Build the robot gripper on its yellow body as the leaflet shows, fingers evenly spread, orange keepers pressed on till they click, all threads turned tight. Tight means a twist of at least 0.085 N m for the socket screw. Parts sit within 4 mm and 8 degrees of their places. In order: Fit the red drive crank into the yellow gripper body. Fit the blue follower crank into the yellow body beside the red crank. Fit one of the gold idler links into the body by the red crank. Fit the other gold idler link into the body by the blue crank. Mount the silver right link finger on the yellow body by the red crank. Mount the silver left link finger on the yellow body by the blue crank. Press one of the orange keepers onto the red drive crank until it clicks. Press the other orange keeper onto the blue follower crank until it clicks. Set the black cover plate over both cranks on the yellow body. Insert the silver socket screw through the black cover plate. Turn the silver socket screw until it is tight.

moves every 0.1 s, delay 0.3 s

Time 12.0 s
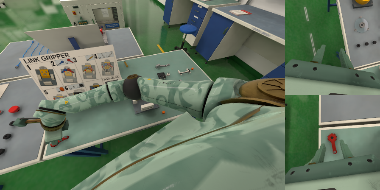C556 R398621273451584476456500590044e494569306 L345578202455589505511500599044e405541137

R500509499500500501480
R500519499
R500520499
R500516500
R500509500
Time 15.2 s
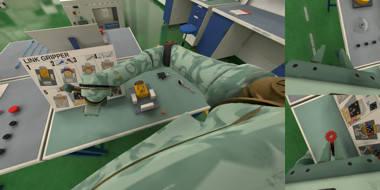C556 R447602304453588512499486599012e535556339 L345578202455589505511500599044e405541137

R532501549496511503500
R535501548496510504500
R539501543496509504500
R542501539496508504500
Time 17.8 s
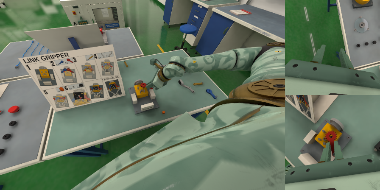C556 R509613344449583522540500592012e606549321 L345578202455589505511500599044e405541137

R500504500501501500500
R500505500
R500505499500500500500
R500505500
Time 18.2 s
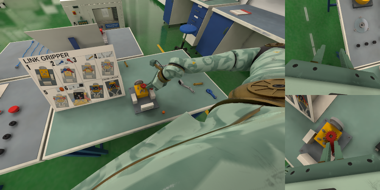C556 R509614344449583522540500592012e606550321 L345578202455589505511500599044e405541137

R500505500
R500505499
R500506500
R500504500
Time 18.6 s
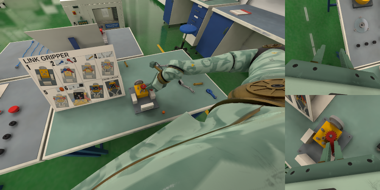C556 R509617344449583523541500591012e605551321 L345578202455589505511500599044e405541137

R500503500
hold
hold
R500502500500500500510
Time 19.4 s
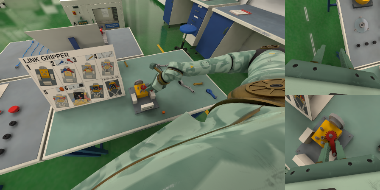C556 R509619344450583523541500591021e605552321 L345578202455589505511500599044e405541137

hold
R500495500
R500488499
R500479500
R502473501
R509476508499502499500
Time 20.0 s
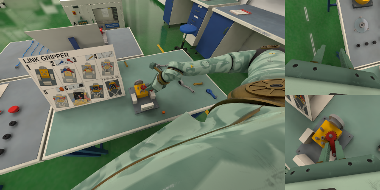C556 R509617344449583523541500591018e605551321 L345578202455589505511500599044e405541137

R519483516499504498500
R534489523499506496500
R547494526500509493526
R553497527501512490500
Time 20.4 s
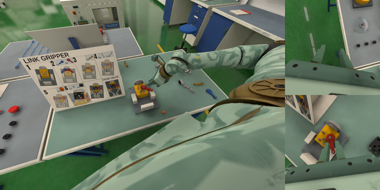C556 R512607346451584523542500591018e607547320 L345578202455589505511500599044e405541137

R555499526503513488500
R554500524504513487500
R555500522505514486500
R556500518505514487500
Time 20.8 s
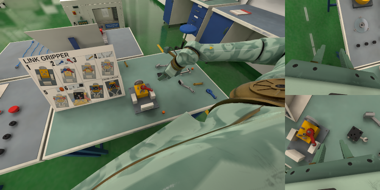C556 R532605357465589530555494583044e614539313 L345578202455589505511500599044e405541137

R558500513504514488500e511491483
R560500504502514491500e512487477
R560500495500513495500e514481470
R559501484498512499500
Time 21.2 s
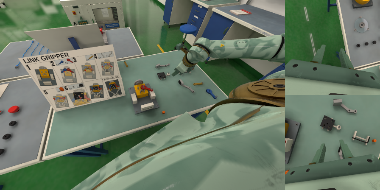C556 R557605366489591541568477569044e619533306 L345578202455589505511500599044e405541137

R556500477497511504500
R552500469495511508500
R548500464494510511500e508481450
R543503459495510513500e505487449
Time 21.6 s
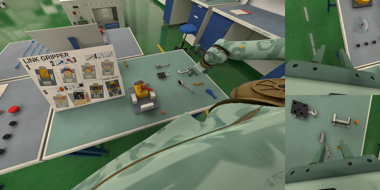C556 R583605362501591541579474556044e625526293 L345578202455589505511500599044e405541137

R539510458496510512500e503493452
R539522470497510509500
R538532486498509506500
R526534496499506503500
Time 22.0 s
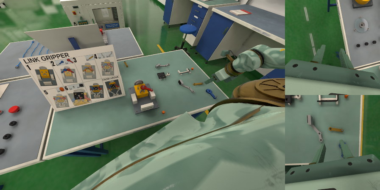C556 R603606345491593535590492543044e628517272 L345578202455589505511500599044e405541137

R512528499500504500500
R503514499
R500503499
hold
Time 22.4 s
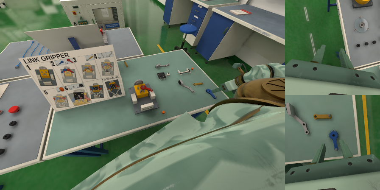C556 R617621339488593534595500533044e629523266 L345578202455589505511500599044e405541137

hold
R501508502500500500481
R502516502499500500500
R502518502e501511509
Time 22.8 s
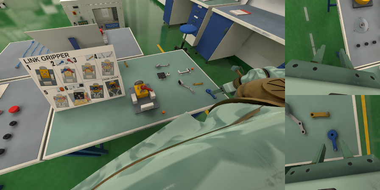C556 R617622339489593534595500532044e630523267 L345578202455589505511500599044e405541137

R501515500e501510506
R500509500
R500505499
R500502500
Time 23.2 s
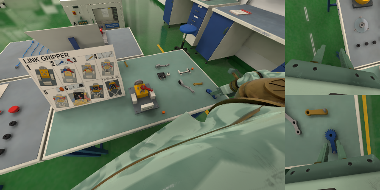C556 R617629340488594533595500532025e630527271 L345578202455589505511500599044e405541137

hold
R500499500500500500475
hold
hold
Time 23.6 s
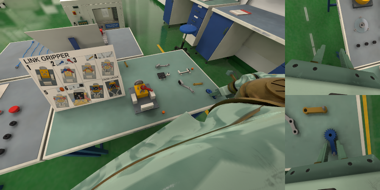C556 R617631340489594533595500532025e630528272 L345578202455589505511500599044e405541137

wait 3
R500492500
R500484500
R499473499500501500500
R496463500500502500500
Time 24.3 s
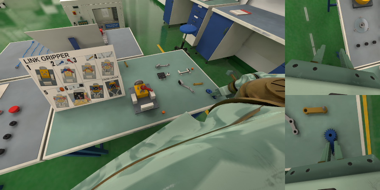C556 R617630340489594533595500532012e630528272 L345578202455589505511500599044e405541137

R486457501499505499500e496479486
R475456504499507498500e495479492
R470465520500509496500e497488512
R469477536501511495500e499501532
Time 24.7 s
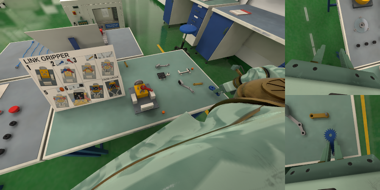C556 R617619340489594534595500531012e629521267 L345578202455589505511500599044e405541137

R464489542502512495500
R458495539504511496500
R453498533505510498500
R450499528506510501500
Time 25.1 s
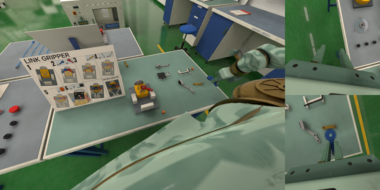C556 R605604348499594534598494517012e628517271 L345578202455589505511500599044e405541138

R447499522505510503500
R445499517504509506500
R444500512504508508500
R443500508503507508500
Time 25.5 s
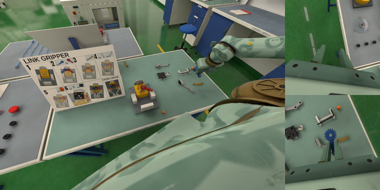C556 R582602365508591540600492498012e623528297 L345578202455589505511500599044e405541137

R443499503501507508500
R442499498499507509500
R443499493497508508500
R444499488496508506500e464520533
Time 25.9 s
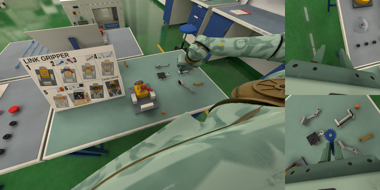C556 R557602370503590544599503486012e615538312 L345578202455589505511500599044e405541137

R446500482496508503500e458517533
R447499477495509500500
R450500471495510498500
R453500467496510496500e442498529
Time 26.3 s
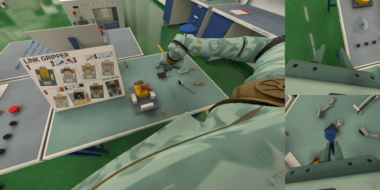C556 R535602367499592540596512475012e604545323 L345578202455589505511500599044e405541137

R456501462496510495500e438485526
R460502461497510494500e435481520
R462508464498509495500e436484513
R463513472500509496500e440489507
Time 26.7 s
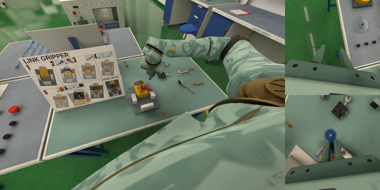C556 R513602355506594534591508460012e581549337 L345578202455589505511500599044e405541137

R472517484500506498500e455497501
R483518494500503500500e476501499
R494512499e491502499
R499504500
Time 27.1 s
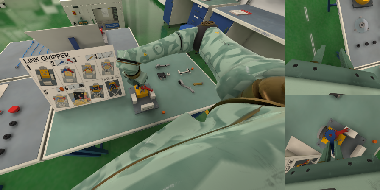C556 R495606340519594530585500447012e553543343 L345578202455589505511500599044e405541137

hold
R500499500500501500500
hold
R501500499
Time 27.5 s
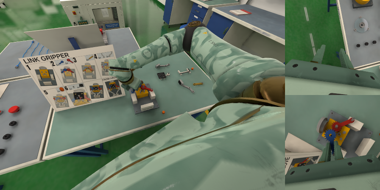C556 R490611338520594530583500444012e546543343 L345578202455589505511500599044e405541137

R500503499
R500506498e498500500
hold
hold
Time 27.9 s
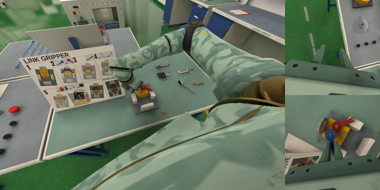C556 R490611338520594529583500444012e546543343 L345578202455589505511500599044e405541137

hold
R500500500
R500500500
R500500500
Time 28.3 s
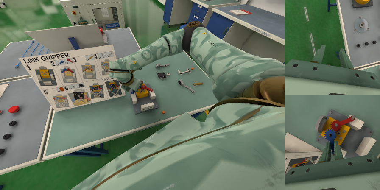C556 R490613338520594529583500444012e546543343 L345578202455589505511500599044e405541137

R501502500
R501503500
R500503500
R500503500
R500504499e499499500
R501506500e498497500
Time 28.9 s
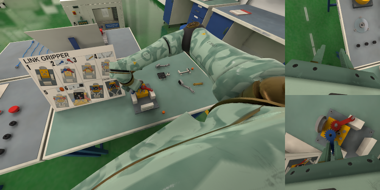C556 R490614338520594529583500444012e546544343 L345578202455589505511500599044e405541137

R500505500e498497500
R500505500e498499500
R500505500
R500504500
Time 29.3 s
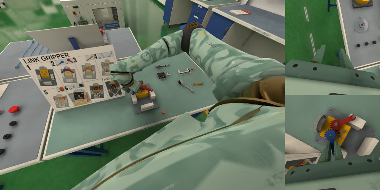C556 R490616338520594529583500444012e545544342 L345578202455589505511500599044e405541137

R501504500
R501503500
R500502500
hold
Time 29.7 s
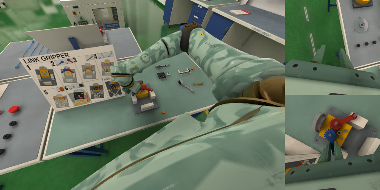C556 R490618338520594529583500444012e544544342 L345578202455589505511500599044e405541137

hold
R500501500500500500510
R501501500500500500506
hold
hold
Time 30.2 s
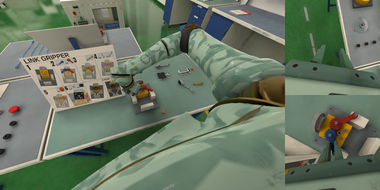C556 R490619338520594529583500444012e544545342 L345578202455589505511500599044e405541137

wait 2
R500494500
R500487500
R500478500
R500472500
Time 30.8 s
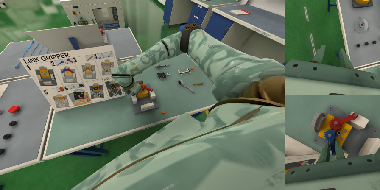C556 R491619338520594529583500444018e544545342 L345578202455589505511500599044e405541137

R500470500
R501472500
R501483500
R500494500
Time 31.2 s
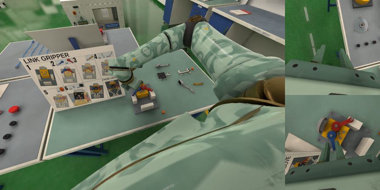C556 R490609338519594529583501444018e545539343 L345578202455589505511500599044e405541137

hold
hold
hold
B500495497
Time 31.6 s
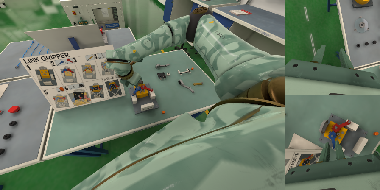C556 R490603338519594529583500444018e546534343 L345578202455589505511500599044e405541137

B500486493
B499476488
B499467483
B499460479
B498453476
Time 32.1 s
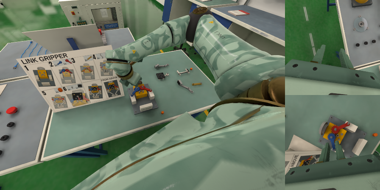C556 R491603338520593530583500444018e549534344 L345578202455589505511500599044e407541139

B498448474
B498444472
B498442470
B498442470
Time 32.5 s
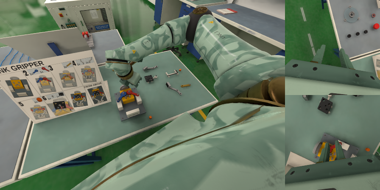C556 R491603338520593529583500444018e550534344 L345578202455589505511500599044e407541140

B498445472
B498449474
B498455477
B499462481
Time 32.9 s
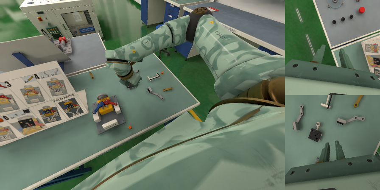C556 R490603338520594529583500444018e550534344 L345578202455589505511500599044e406541140

B499469485
B500478489
B500488494
hold
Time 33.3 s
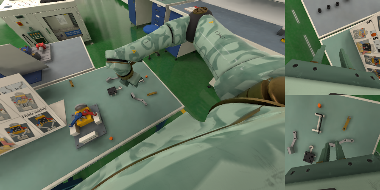C556 R490603338519594529583501444018e547534343 L345578202455589505511500599044e405541138

hold
hold
hold
hold
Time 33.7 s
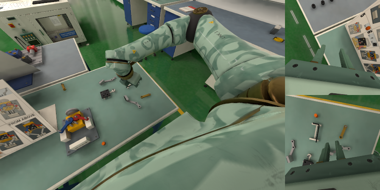C556 R490603338519594529583500444018e546534343 L345578202455589505511500599044e404541137

hold
hold
R505500499497493500526
R510501499495486500500
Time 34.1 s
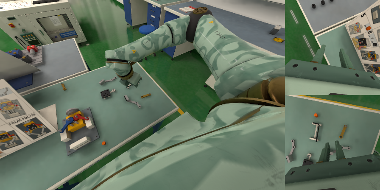C556 R490603338520594529583500444018e546534343 L345578202455589505511500599044e405541137

R513501499493479500500
R513501498491473500500
R513501498491470500500
R512501500491470501500
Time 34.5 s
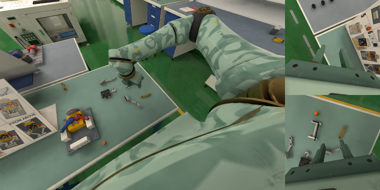C556 R492603338517595528588498453044e550534343 L345578202455589505511500599044e405541137

R509502502492470502500
R507502504494470502500
R506504504495470503500
R506505502495470504500
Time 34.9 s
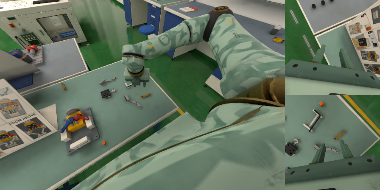C556 R498604337506598520600495495044e563534343 L345578202455589505511500599044e405541137

R506506501496470504500
R506507500497469505500
R506508499498469506500
R506508497498470506500
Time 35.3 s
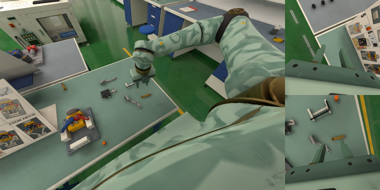C556 R501606339494599512592501540044e573535340 L345578202455589505511500599044e405541137

R506508496499470507500
R506508496501470508500e518502492
R506509496502471508500e517503492
R505510496502471509500e516505492
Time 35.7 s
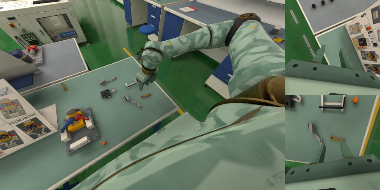C556 R503609338483599503563509577044e582537338 L345578202455589505511500599044e405541137

R504511497502471510500e513505493
R503511499504471510500e511505494
R501512499505471511500e508506495
R501513499505473511500
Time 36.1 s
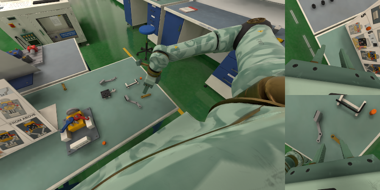C556 R505613337472596495522512597044e589539334 L345578202455589505511500599044e405541137

R501512500504479509500
R501509500503485507500
R500505500502492504500
hold
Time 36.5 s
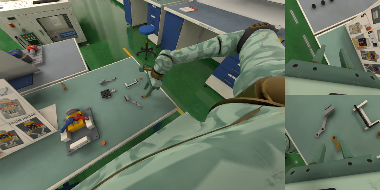C556 R506619336461591486477505597044e593541332 L345578202455589505511500599044e405541137

hold
hold
hold
R500508503500500500481
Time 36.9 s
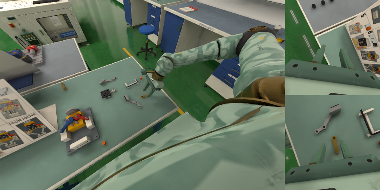C556 R506621336458589484464500593044e593542332 L345578202455589505511500599044e405541137

R499516506
R499518505
R499515502
R500509500
R501505499
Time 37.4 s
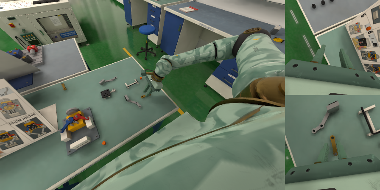C556 R506626338458589483464500593025e592544332 L345578202455589505511500599044e405541137

hold
R500500500
hold
R500499500500501500475
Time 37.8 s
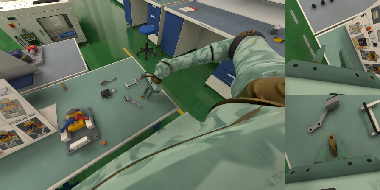C556 R506630338458589483464500593025e590546333 L345578202455589505511500599044e405541137

hold
hold
hold
hold
hold
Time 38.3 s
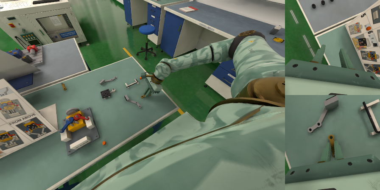C556 R506630338458589484465500594012e590546333 L345578202455589505511500599044e405541137

hold
hold
hold
R501499500
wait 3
R500492500
R500483500
R500472499
R497463498501501500500
R486457496503504499500e499482502
R473457493505506498500
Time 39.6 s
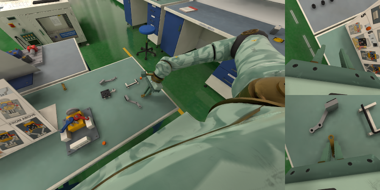C556 R506626338458589484465500594012e592545332 L345578202455589505511500599044e405541137

R459467493508508497500
R449478493511509497500
R446487487512509498500
R447492479512510500500
